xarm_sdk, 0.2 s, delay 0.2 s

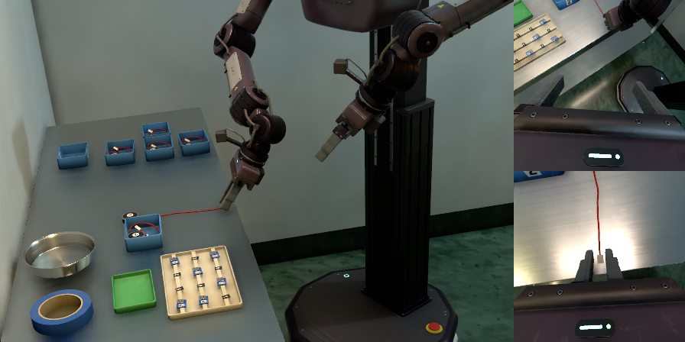R 488 13 18, 47 -27 -84, -50 -87 0, 18. L 394 299 226, 26 -56 -79, -91 -42 1, 110. Base. Camera 1286 1303 792, -52 -75 -42, -80 59 -7
right.set_servo_cartesian([487.7, 13.2, 18.3, 179.9, -32.6, -30.0])
right.set_gripper_position(138)
left.set_servo_cartesian([393.7, 298.6, 226.1, 179.6, -38.2, -64.9])
left.set_gripper_position(850)
base.move(0.0, 0.0, 0.0)

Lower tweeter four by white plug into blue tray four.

right.set_servo_cartesian([488.5, 12.5, 15.9, 180.0, -32.6, -30.0])
right.set_gripper_position(0)
left.set_servo_cartesian([393.4, 298.9, 226.1, 179.6, -38.2, -64.9])
base.move(0.0, 0.1, 0.0)
